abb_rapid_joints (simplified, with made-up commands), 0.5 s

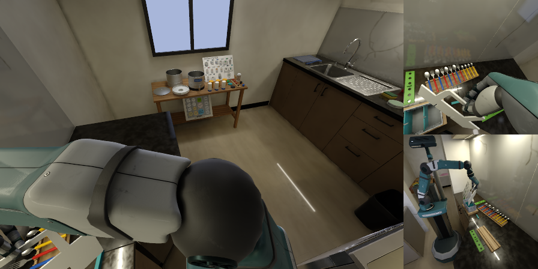R joints -80 19 77 67 34, 127 549 422, -37 -19 -91, 58 72 -39, 0, tips 15 40 125, 23 53 126, 7 55 126. Torso joints 694. Base. Camera 22 165 820, 72 -7 -69, -10 -100 0
MoveAbsJ [-79.8,19.5,76.9,67.1,33.7], v10, fine, tool0;
g_MoveTo 0.0;
Set_thumb [15.1,39.9,124.9];
Set_index [23.4,53.0,125.9];
Set_middle [6.5,54.6,125.8];
Set_torso [694.0];
Set_base [0.0,0.0,0.0];

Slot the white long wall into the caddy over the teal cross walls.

MoveAbsJ [-79.6,19.6,76.8,67.2,33.5], v80, fine, tool0;
Set_thumb [19.1,59.9,116.9];
Set_index [20.2,40.2,120.7];
Set_middle [5.5,45.6,120.8];
Set_base [-93.8,4.9,-6.2];
